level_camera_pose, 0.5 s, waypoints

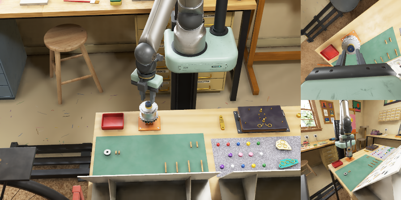R -42 1118 1111, 0 100 0, 88 0 -47, 30. Base. Camera 1266, -2 71 70, 100 3 0
R490779528500600500588500453030 B500500500

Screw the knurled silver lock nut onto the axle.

R472785512500600500600500505036
